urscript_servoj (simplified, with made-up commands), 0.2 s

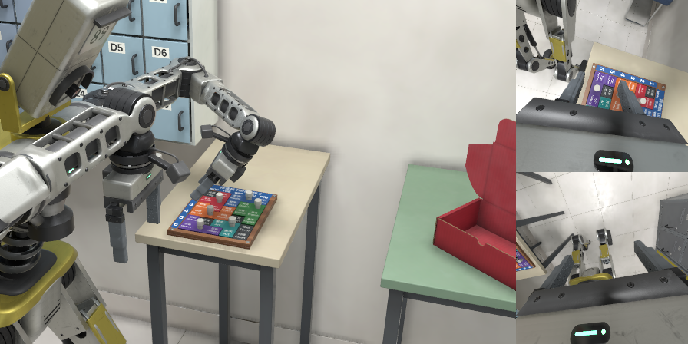R joints 130 48 -94 121 -53 98 -105, 303 -158 1110, 0 0 -100, 0 -100 0, 110. L joints 86 81 -95 120 113 -111 47, 216 338 925, -64 -5 -77, -8 100 0, 60. Torso joints 378. Base. Camera 747 -1018 1709, -25 86 -45, 96 29 2
right: servoj([2.2750, 0.8302, -1.6453, 2.1188, -0.9309, 1.7018, -1.8279])
right: rq_move(0)
left: servoj([1.4998, 1.4177, -1.6571, 2.0968, 1.9762, -1.9377, 0.8273])
left: rq_move(115)
set_torso([0.378])
set_base([0.000, 0.000, 0.0000])

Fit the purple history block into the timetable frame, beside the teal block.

halt
